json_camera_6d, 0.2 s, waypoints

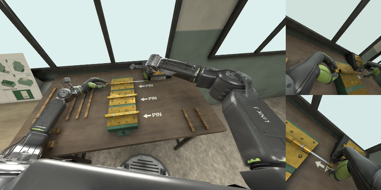R 22 -103 666, -1 64 77, -14 -76 64, 26, tips 15 27 125, 24 67 125, 7 67 125, -10 41 65, -21 40 59. L -254 -74 639, 95 6 29, 14 77 -62, 8, tips 15 -34 124, 24 -56 125, 6 -57 125, -10 -43 56, -22 -42 51. Base. Head 7 50. Camera 1319, 0 -64 -77
{"right": {"position": [0.022, -0.103, 0.666], "rotation": [-0.991, 0.098, -0.094, -0.136, -0.760, 0.636], "gripper": 0.026, "thumb": [0.015, 0.027, 0.125], "index": [0.024, 0.067, 0.125], "middle": [0.007, 0.067, 0.125], "ring": [-0.010, 0.041, 0.065], "little": [-0.021, 0.040, 0.059]}, "left": {"position": [-0.254, -0.074, 0.639], "rotation": [0.262, -0.638, -0.724, 0.141, 0.768, -0.625], "gripper": 0.008, "thumb": [0.015, -0.034, 0.124], "index": [0.024, -0.056, 0.125], "middle": [0.006, -0.057, 0.125], "ring": [-0.010, -0.043, 0.056], "little": [-0.022, -0.042, 0.051]}, "base": [0.000, 0.000, 0.000], "head": [0.118, 0.871]}

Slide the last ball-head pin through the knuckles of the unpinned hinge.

{"right": {"position": [0.024, -0.105, 0.665], "rotation": [-0.991, 0.103, -0.089, -0.136, -0.761, 0.634], "gripper": 0.016, "thumb": [0.015, 0.033, 0.125], "index": [0.024, 0.062, 0.125], "middle": [0.007, 0.062, 0.125], "ring": [-0.010, 0.040, 0.066], "little": [-0.021, 0.040, 0.059]}, "left": {"position": [-0.254, -0.073, 0.640], "rotation": [0.268, -0.635, -0.725, 0.140, 0.770, -0.623], "gripper": 0.000, "thumb": [0.016, -0.044, 0.121], "index": [0.022, -0.049, 0.123], "middle": [0.006, -0.052, 0.123], "ring": [-0.011, -0.043, 0.056], "little": [-0.021, -0.041, 0.052]}, "base": [0.000, -0.001, 0.000], "head": [0.111, 0.871]}
